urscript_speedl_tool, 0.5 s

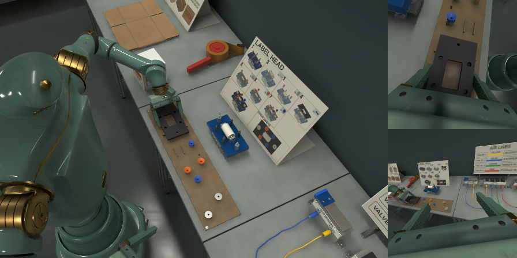R -52 738 211, 66 41 63, 71 -6 -71, 110. L -100 1126 856, 24 83 -50, -90 1 -43, 93. Base. Camera 2000, 0 81 58, 100 0 0

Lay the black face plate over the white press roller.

speedl(in_tool([0.000, 0.000, 0.000, 0.00, 0.00, 0.00]), a=5) # right
rq_move(0) # right
speedl(in_tool([0.033, -0.005, -0.033, 0.00, 0.00, 0.00]), a=5) # left
rq_move(62) # left
set_base([0.000, 0.000, 0.000])
